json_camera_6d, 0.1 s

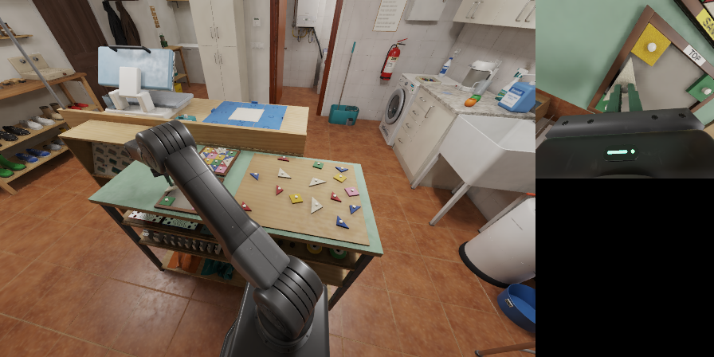R -445 21 888, 0 74 67, 89 -30 34, 12. Base. Head 11 42. Camera 666, 0 -74 -67
{"arm": {"position": [-0.445, 0.021, 0.888], "rotation": [-0.454, -0.594, 0.664, 0.891, -0.305, 0.336], "gripper": 0.012}, "base": [0.000, 0.000, 0.000], "head": [0.197, 0.732]}

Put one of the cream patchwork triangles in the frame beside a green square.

{"arm": {"position": [-0.446, 0.024, 0.892], "rotation": [-0.454, -0.594, 0.664, 0.891, -0.305, 0.336], "gripper": 0.000}, "base": [0.000, 0.000, 0.000], "head": [0.197, 0.732]}
